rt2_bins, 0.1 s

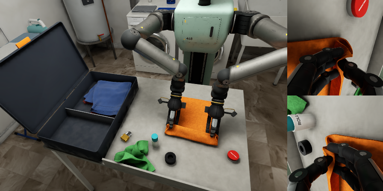R 570 -62 44, 64 0 -76, -76 -1 -64, 2, tips 0 -12 146, 23 -4 143, 0 8 147, -23 -1 145. L 572 146 45, 64 0 -77, 77 0 64, 2, tips 0 13 145, 23 5 143, 0 -6 146, -23 2 144. Base. Camera 1142 62 853, -65 -30 -70, -32 94 -10

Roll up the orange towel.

0 128 128 127 128 128 128 255 128 128 128 128 128 128 128 128 128 128 128 128 127 128 128 128 128 128 255 128 128 128 128 128 128 128 128 128 128 128 128 128 128 128
